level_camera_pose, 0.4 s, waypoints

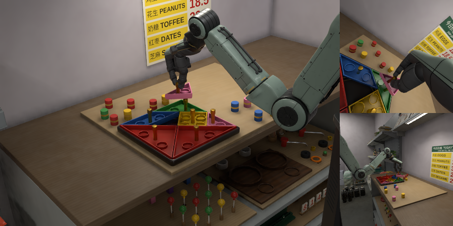R 2 593 1352, 0 100 7, -51 -6 86, 3, tips 19 40 149, 22 70 150, 8 54 78, -13 51 69. Base. Camera 726, -2 46 89, 100 4 0
R500648588500600507449494586003t500500500i500500500m500500500r500500500 B500500500

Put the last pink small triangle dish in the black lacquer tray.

R489652568502600507461494592000t501506499i501494498m500499501r500500501
